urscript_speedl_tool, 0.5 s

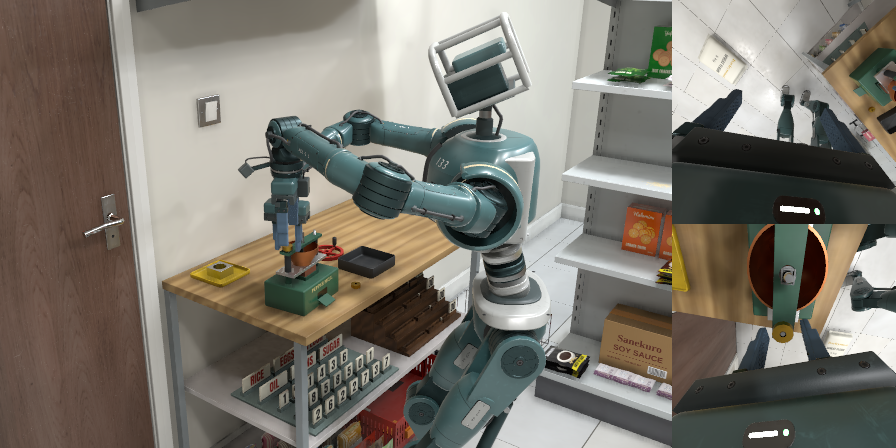R -127 721 1741, 0 100 0, 97 0 -22, 44. L -101 550 1418, 0 100 0, 11 0 99, 110. Base. Camera 904, 0 35 93, 100 0 0

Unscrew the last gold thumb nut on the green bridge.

speedl(in_tool([0.000, -0.002, 0.001, 0.00, 0.00, -0.23]), a=5) # right
rq_move(253) # right
speedl(in_tool([0.000, 0.000, 0.000, 0.00, 0.00, 0.00]), a=5) # left
rq_move(0) # left
set_base([0.000, 0.000, 0.000])
